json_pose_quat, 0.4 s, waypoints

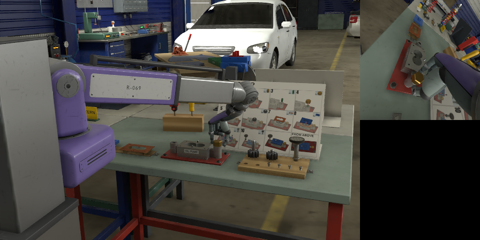R 637 -267 72, 0 0 -100, 33 94 0, 20, tips 15 20 122, 15 74 123, 6 36 87, -9 32 78, -18 32 70. Base. Camera -775 -639 563, 90 34 -27, 34 -94 -3
{"arm": {"position": [0.637, -0.267, 0.072], "rotation": [0.000, -0.167, -0.986, -0.001], "gripper": 0.020, "thumb": [0.015, 0.020, 0.122], "index": [0.015, 0.074, 0.123], "middle": [0.006, 0.036, 0.087], "ring": [-0.009, 0.032, 0.078], "little": [-0.018, 0.032, 0.070]}, "base": [0.000, 0.000, 0.000]}

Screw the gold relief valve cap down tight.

{"arm": {"position": [0.637, -0.268, 0.072], "rotation": [0.001, -0.260, -0.966, -0.001], "gripper": 0.012, "thumb": [0.015, 0.027, 0.122], "index": [0.015, 0.071, 0.123], "little": [-0.018, 0.033, 0.071]}, "base": [-0.001, 0.000, 0.000]}
